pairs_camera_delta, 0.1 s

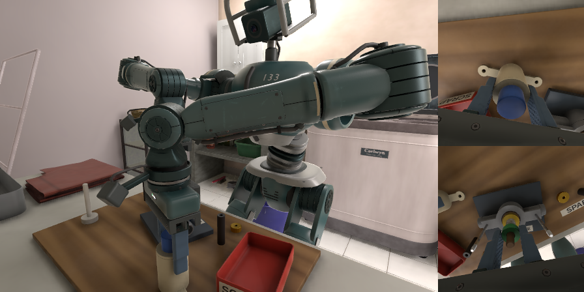R -105 75 539, 0 98 22, -55 -18 82, 27. L -74 174 385, 0 97 23, -54 -20 82, 49. Base. Camera 1125, 0 -97 -23

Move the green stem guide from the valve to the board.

R: position x=+0 y=+0 z=+0 rotation rx=+0.0 ry=+0.0 rz=-0.1 grip=-27 | L: position x=+1 y=+3 z=+1 rotation rx=+0.1 ry=+0.1 rz=-0.3 grip=-10 | base forward=+0 left=+0 turn_left=+0.0
